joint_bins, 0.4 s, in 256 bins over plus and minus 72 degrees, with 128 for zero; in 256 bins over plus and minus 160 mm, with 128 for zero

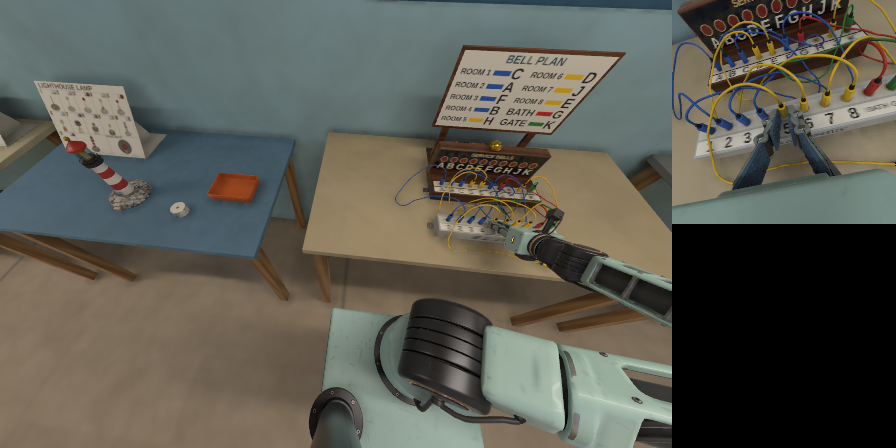R joints 106 64 57 123 17 -4 84, 449 -329 70, 75 1 -66, 1 -100 0, 13. Torso joints 403. Base. Camera -11 144 686, 54 7 -84, 13 -99 0

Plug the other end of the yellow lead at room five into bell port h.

130 127 129 129 128 129 128 51 128 128 128 128
